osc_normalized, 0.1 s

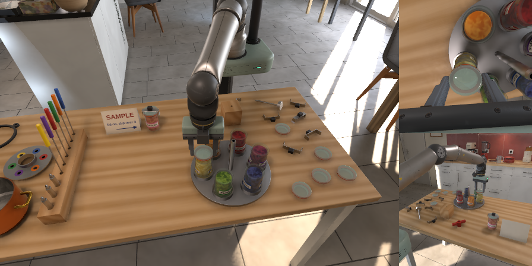R 698 -251 123, 0 0 -100, 17 98 0, 57. Base. Camera 1168 -326 667, -71 10 -70, 15 99 -2

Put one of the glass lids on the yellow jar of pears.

[0.000, 0.000, -0.014, 0.000, 0.000, 0.000, 0.15, 0.000, 0.000, 0.000]
